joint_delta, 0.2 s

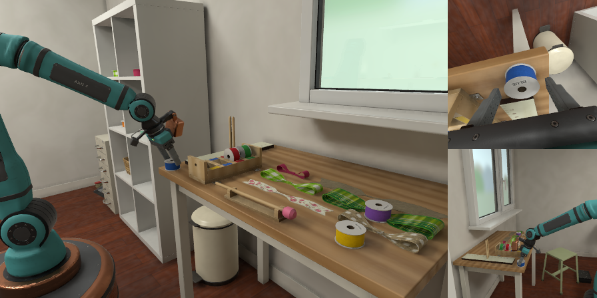R joints 22 -14 133 13 39 -31, 529 -152 37, 41 -1 -91, 0 100 0, 78. Base. Camera 47 -1119 354, 58 77 -26, 79 -61 -4

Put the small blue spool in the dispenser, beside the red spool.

R501500500500501499477 B500500500
